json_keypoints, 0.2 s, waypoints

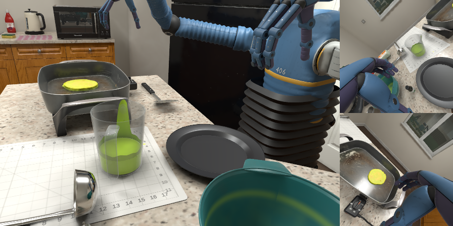R 829 -161 276, -2 0 -100, 100 0 -2, 110, tips 15 -21 141, 23 104 142, 6 104 142, -11 104 137. L 647 489 283, -3 -5 -100, -100 -8 3, 110, tips 15 21 141, 23 -104 142, 6 -104 142, -10 -105 137. Camera 1023 835 371, -35 -84 -42, -93 36 4
{"right": {"points": [831.3, -160.7, 395.7, 764.5, -160.9, 276.8, 894.1, -160.9, 274.7], "thumb": [15.2, -20.9, 140.7], "index": [23.0, 103.5, 142.2], "middle": [6.0, 104.0, 142.1], "ring": [-10.5, 104.5, 137.4]}, "left": {"points": [651.1, 494.1, 403.2, 582.9, 483.5, 285.6, 712.1, 493.8, 281.2], "thumb": [15.3, 20.8, 140.7], "index": [23.0, -103.7, 142.2], "middle": [6.0, -104.0, 142.0], "ring": [-10.4, -104.5, 137.4]}}

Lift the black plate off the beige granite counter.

{"right": {"points": [822.3, -120.4, 387.9, 760.7, -120.5, 270.6, 872.9, -120.6, 265.5], "thumb": [15.2, -11.9, 143.7], "index": [23.0, 92.5, 142.2], "middle": [6.0, 93.0, 142.1], "ring": [-10.5, 93.5, 137.4]}, "left": {"points": [655.5, 507.9, 390.1, 593.0, 482.0, 276.2, 702.5, 505.0, 266.2], "thumb": [15.3, 11.8, 143.7], "index": [23.0, -92.7, 142.2], "middle": [6.0, -93.0, 142.0], "ring": [-10.4, -93.5, 137.4]}}
